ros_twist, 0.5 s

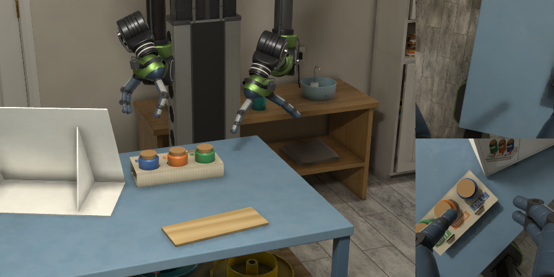R 433 -353 177, 31 -29 -91, -68 -74 0, 76, tips 0 -47 145, 12 46 146, -12 46 147. L 466 2 94, 33 10 -94, 11 -99 -7, 126, tips 0 102 127, 12 -103 129, -12 -102 129. Base. Camera 2184 -733 807, -88 29 -37, 31 95 -1

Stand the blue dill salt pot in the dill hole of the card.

finished: true
